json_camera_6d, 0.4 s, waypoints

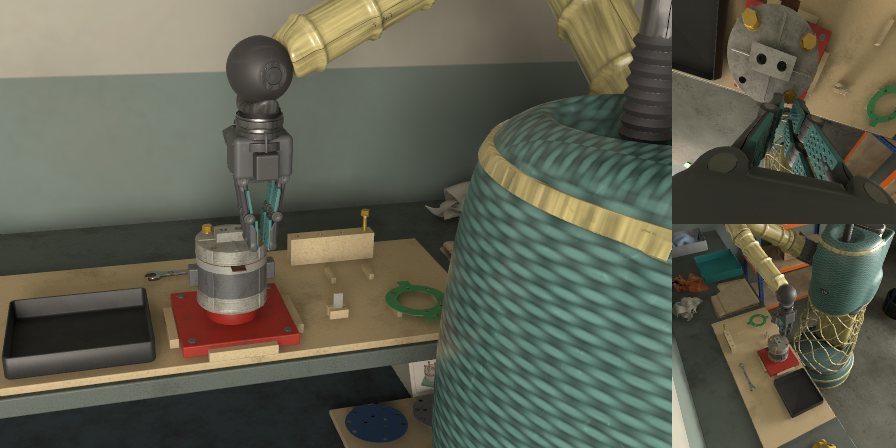R -108 12 1149, -4 92 38, 95 -8 30, 12. Base. Camera 642, 3 -92 -38
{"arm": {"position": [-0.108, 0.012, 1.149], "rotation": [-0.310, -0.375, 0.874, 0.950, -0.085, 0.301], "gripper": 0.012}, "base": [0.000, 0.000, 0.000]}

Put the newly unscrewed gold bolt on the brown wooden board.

{"arm": {"position": [-0.094, 0.007, 1.162], "rotation": [-0.918, -0.181, 0.352, 0.394, -0.341, 0.854], "gripper": 0.007}, "base": [0.000, 0.000, 0.000]}
